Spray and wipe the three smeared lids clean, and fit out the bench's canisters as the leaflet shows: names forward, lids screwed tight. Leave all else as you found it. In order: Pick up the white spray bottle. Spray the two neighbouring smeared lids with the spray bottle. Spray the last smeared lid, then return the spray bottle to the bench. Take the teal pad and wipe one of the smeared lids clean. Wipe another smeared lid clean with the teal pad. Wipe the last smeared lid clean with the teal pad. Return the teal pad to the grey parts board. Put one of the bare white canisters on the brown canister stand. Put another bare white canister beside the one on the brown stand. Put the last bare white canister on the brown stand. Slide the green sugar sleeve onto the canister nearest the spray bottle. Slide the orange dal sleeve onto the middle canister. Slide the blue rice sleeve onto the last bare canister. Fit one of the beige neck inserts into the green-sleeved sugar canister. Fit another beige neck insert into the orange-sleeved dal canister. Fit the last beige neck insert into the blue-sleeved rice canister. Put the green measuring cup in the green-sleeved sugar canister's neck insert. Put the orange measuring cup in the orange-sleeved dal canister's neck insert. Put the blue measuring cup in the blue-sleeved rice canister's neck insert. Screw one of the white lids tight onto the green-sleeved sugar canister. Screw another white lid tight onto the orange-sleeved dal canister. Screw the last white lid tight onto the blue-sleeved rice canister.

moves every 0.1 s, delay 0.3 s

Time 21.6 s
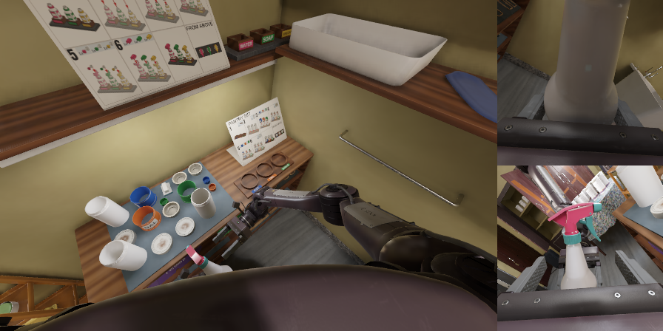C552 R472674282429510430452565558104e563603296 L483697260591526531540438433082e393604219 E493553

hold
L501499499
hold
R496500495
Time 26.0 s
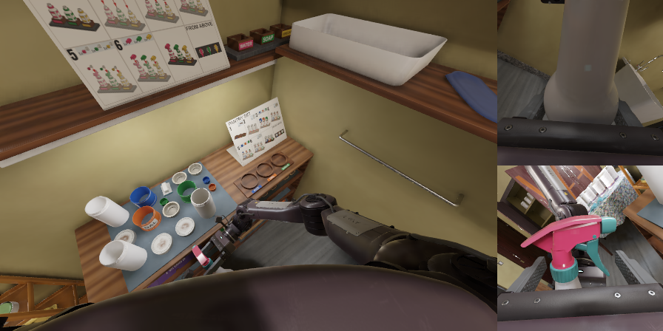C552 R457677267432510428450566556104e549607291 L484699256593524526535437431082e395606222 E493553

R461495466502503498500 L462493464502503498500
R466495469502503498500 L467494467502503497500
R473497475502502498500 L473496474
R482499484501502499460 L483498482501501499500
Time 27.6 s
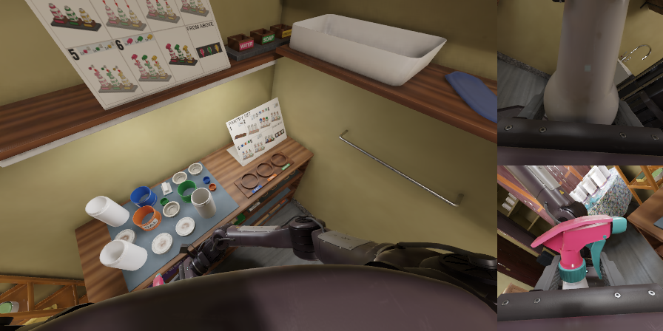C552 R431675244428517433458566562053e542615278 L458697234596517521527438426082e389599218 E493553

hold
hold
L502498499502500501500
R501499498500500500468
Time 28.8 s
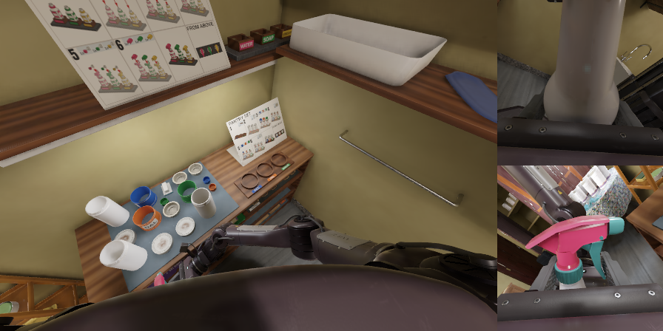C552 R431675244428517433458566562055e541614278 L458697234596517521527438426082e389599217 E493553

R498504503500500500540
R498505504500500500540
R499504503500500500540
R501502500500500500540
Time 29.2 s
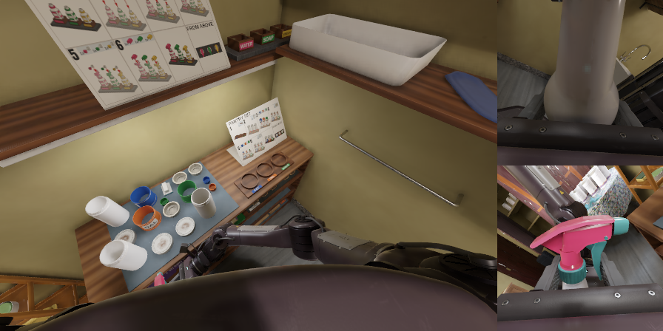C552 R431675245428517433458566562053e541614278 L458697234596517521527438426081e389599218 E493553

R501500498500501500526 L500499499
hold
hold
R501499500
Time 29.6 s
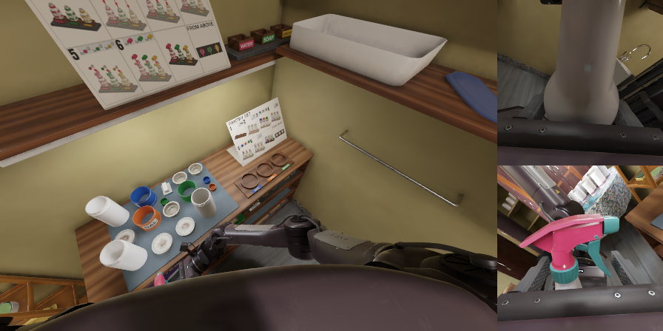C552 R430677246428517433458566562093e539614278 L458697234596517521527439426081e389599218 E493553

hold
hold
hold
hold
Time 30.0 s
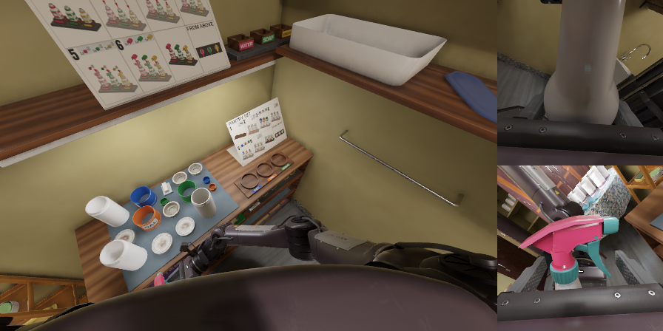C552 R430677246428517433458566562104e539614278 L458697234596517521527439426081e389599218 E493553

hold
hold
R502499498 L502499499
hold
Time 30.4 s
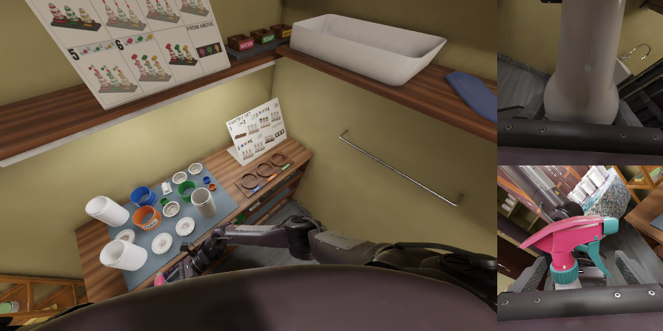C552 R430677246428517433458566562104e539614278 L458697234596517521527439426081e389599218 E493553

R502499499
hold
hold
hold
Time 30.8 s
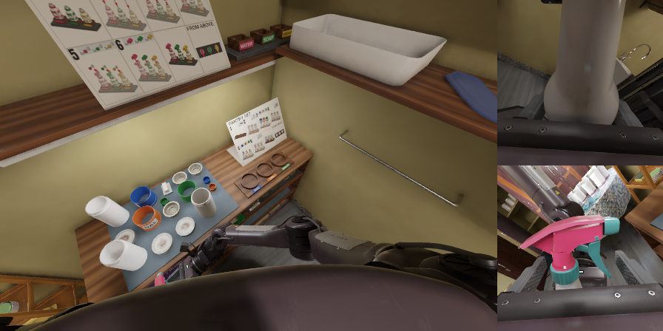C552 R430676245428517433458566562104e539614278 L459697234596517521527439426081e389599218 E493553

B499506500
B498515501
B497526501
L497500498 B496535501
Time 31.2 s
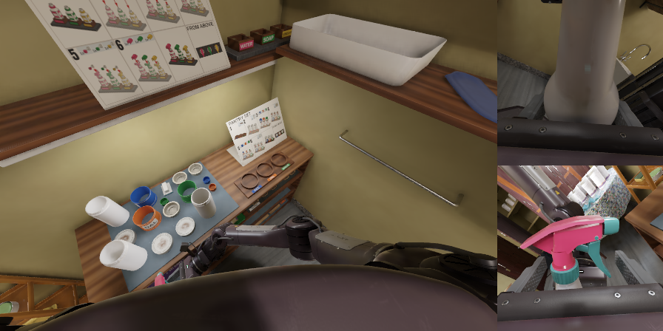C552 R430676245428517433458566562104e539614278 L458697234596517521527439426081e389599218 E493553

B494542501
B493547502
B493550502
B494550502
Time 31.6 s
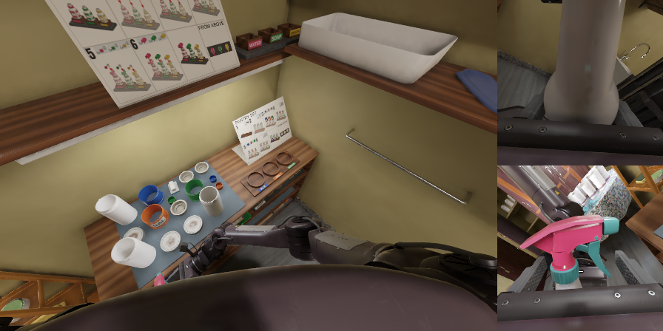C552 R430676245428517433458566562104e540614278 L458697233596518521527439426081e390599218 E493553

B494547502
B494543502
B495537501
B497529501
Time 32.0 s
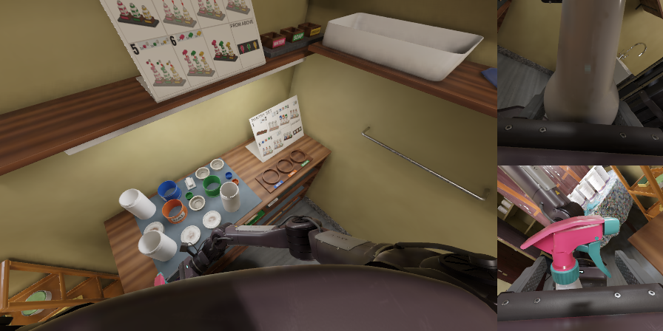C552 R430677246428517433458566562104e542614279 L459697234596517521527439426081e392599219 E493553

B498518501
B499508500
R504498500
hold
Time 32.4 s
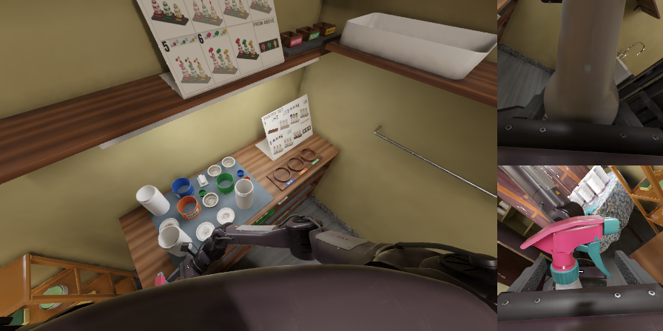C552 R431677246428517433458566562104e542614279 L460697234596517521527439426081e392599219 E493553

hold
hold
hold
hold
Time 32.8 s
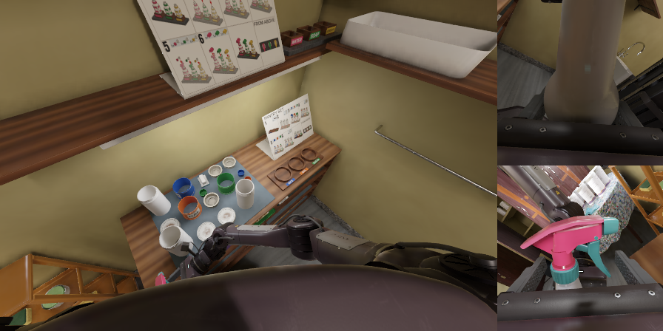C552 R431676246428517433458566562104e539614278 L459697234596518521527439426081e389599217 E493553

hold
hold
hold
hold
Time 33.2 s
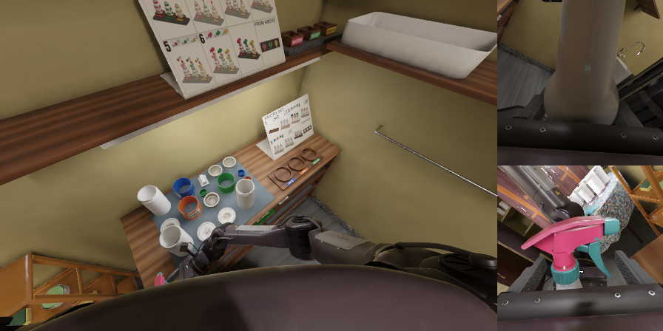C552 R430676246428517433458566562104e540614278 L459697234596517521527439426081e390599218 E493553

hold
Re500496507
Re501494511
R501499500e501494510
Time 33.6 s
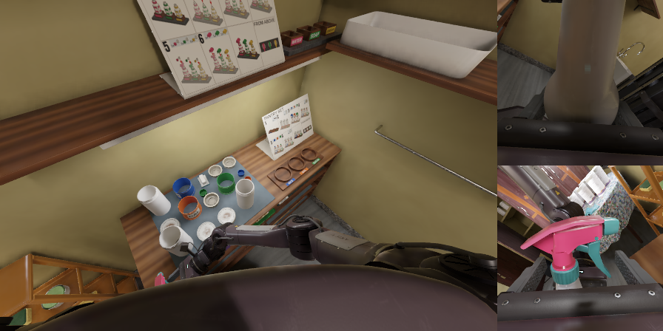C552 R430676246428517433458566562104e539614278 L458697234596517521527439426081e389599218 E493553

R494497504500506501500e503500502 L491497499500506501500
R485495510499512502500 L478495498499513502500
R479497515499516502500 L467497500499516502500
R476500519499518502500 L463501502499517502500
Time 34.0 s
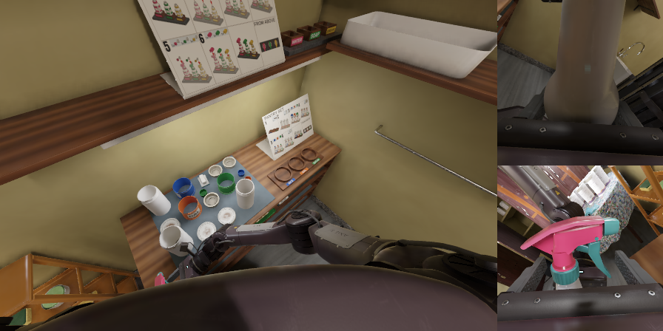C552 R430676246427517434459566563104e540612282 L458697233597517519526438426081e389599218 E493553

R478501519499517502500 L465503504499517502500
R482502516500515502500e493505487 L470503505499515502500
R489501510500509502500e494501495 L481501503500509501500
Re496499502
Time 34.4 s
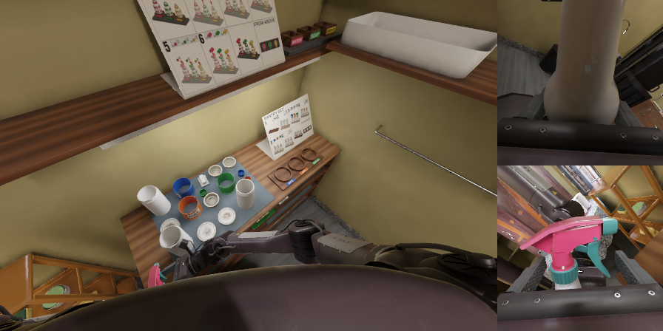C552 R420676253413514453473566570104e542616276 L444697234598521496510438422081e386596230 E493553

R501499499500501500460 L501499499500501500500
R502499499500501500460
R502501500500500500460
R501500499
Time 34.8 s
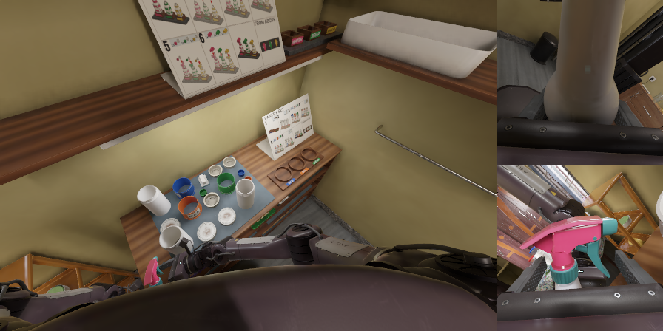C552 R416676257408512463479566572104e540616273 L437698235596522485502438422081e387596240 E493553

R501497497
R502496495500500500460
R503496496500500500466
R503496495
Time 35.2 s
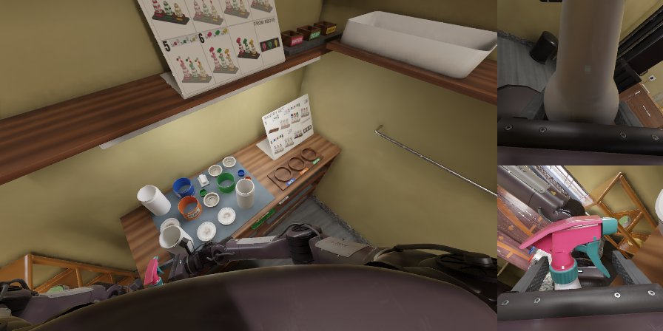C552 R416676257408512463480566572088e540616274 L437698235596522484502438422081e387596240 E493553

R502497496
R502499497
R501499498500500500531
R501502501
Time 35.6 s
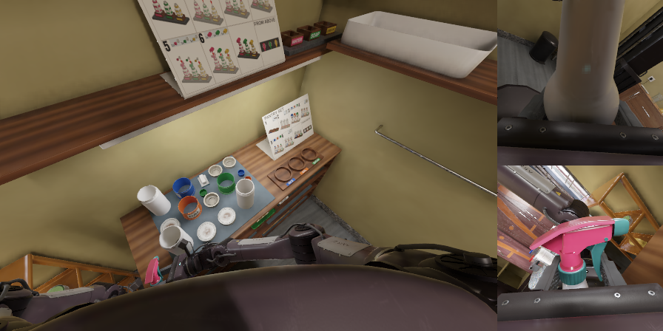C552 R416674255408512463480566572053e542617274 L437698235596522484501437422082e387596240 E493553

R500505504
R500505505
hold
hold
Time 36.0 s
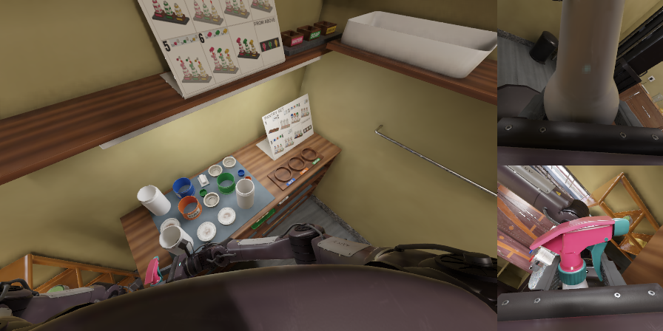C552 R416675256408512463479566572053e542617274 L437698235596522484502437423081e387596240 E493553

R501499499500500500464
hold
R502498498
R502497497
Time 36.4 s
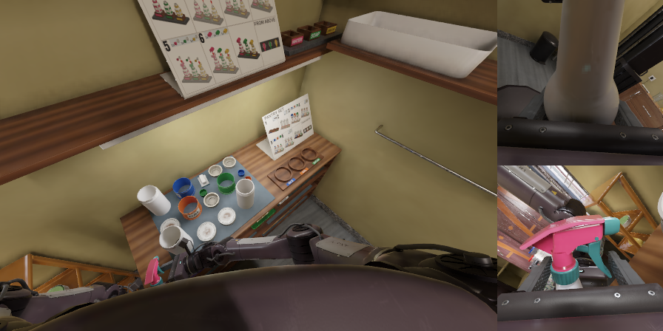C552 R416676257408512463480566572084e540617274 L437698235596522484501438422081e387596240 E493553

R502496496
R503498498
R503498497
R502498497
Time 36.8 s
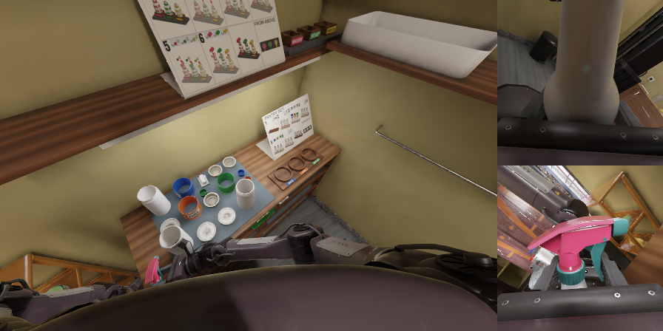C552 R416675256408512463479566572053e541617274 L437698235596521484501436423082e387596240 E493553

R501499498500500500540
R501501501500500500540
R500504504499500500540
R500504504499500500540
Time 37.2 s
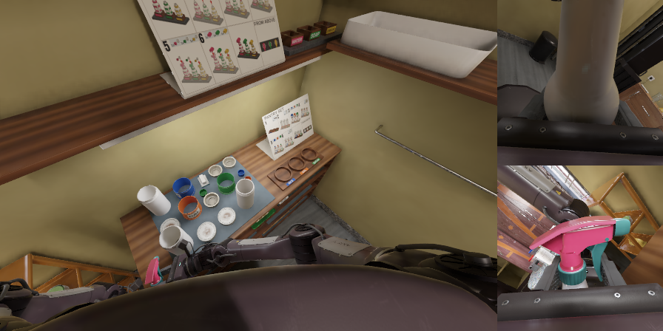C552 R416674255408512463480566572053e542617274 L437698235596522484501437422081e387596240 E493553

R501501499499500500530
hold
hold
hold
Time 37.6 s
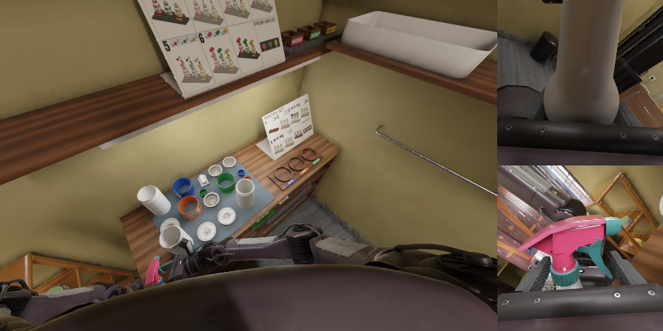C552 R416676256408512463479566572093e541617273 L437698235596522484502438422081e387596240 E493553

hold
hold
hold
R514497504
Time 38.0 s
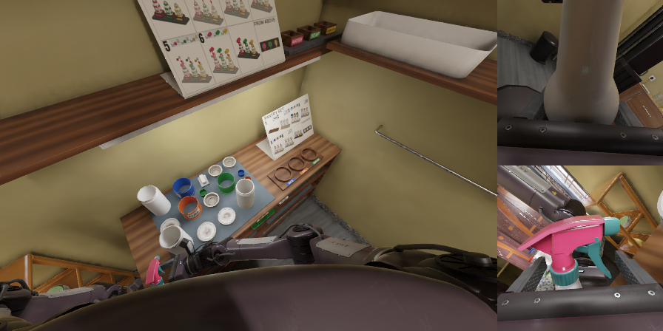C552 R416676257408512463480566572104e541617273 L437698235596522484502438422081e387596240 E493553

R527496510e526498514
R535495513e532496516
R536495513501500500500 L502496499500499501500
R536501512502503499500 L501487496501494501500
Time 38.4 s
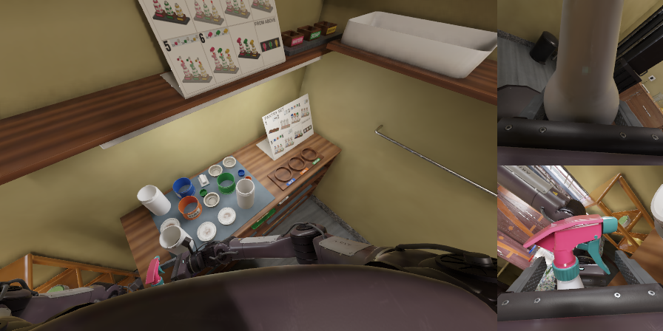C552 R420676258408512463480566572104e544617274 L437698235596522484501438422081e387596240 E493553

R535508510503507498500 L498475493502489502500
R535515507504509497500 L496466494504485503500
R535521507505510497500 L495461497504482504500
R535525509505511496500 L494459502503482504500
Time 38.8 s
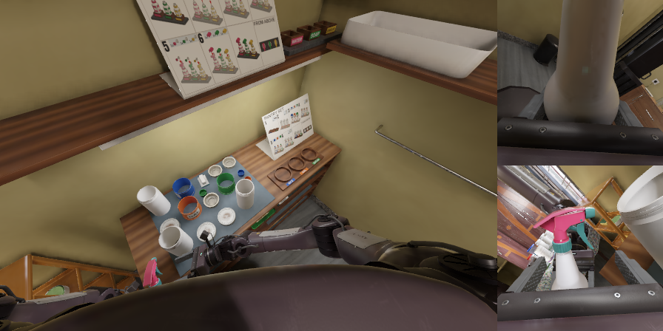C553 R435676264407514467484565574104e558616279 L437694234597523490507438422081e384593237 E493553

R536526509504511496500 L492459508503482504500
R536526510504511496500 L490461515504482504500
R536525510504511496500e518500486 L488463520503481504500
R535525510504511495500 L487467526503481504500
